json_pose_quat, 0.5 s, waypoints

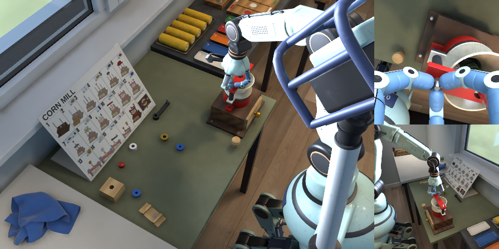R 358 -148 212, 1 0 -100, -18 -98 0, 9, tips 0 -12 132, 11 6 132, -11 6 132. Base. Camera 20 762 1190, 31 -54 -78, -86 -50 0
{"arm": {"position": [0.358, -0.148, 0.212], "rotation": [0.002, 0.996, -0.090, 0.006], "gripper": 0.009, "thumb": [0.000, -0.012, 0.132], "index": [0.011, 0.006, 0.132], "middle": [-0.011, 0.006, 0.132]}, "base": [0.000, 0.000, 0.000]}

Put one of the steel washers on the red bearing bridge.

{"arm": {"position": [0.358, -0.148, 0.207], "rotation": [0.002, 0.996, -0.088, -0.001], "gripper": 0.000, "thumb": [0.000, -0.011, 0.131], "index": [0.009, 0.005, 0.131], "middle": [-0.009, 0.005, 0.131]}}
